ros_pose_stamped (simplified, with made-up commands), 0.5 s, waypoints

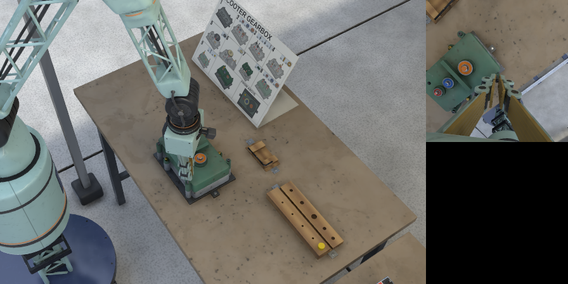R 464 -312 144, 0 0 -100, -74 -67 0, 7. Camera 6 -1146 1547, 33 50 -80, 84 -55 0
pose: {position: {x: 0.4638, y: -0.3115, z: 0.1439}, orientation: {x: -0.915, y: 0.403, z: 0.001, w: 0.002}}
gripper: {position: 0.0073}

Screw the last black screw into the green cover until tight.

pose: {position: {x: 0.4638, y: -0.3110, z: 0.1319}, orientation: {x: -0.915, y: 0.404, z: 0.000, w: 0.002}}
gripper: {position: 0.0000}
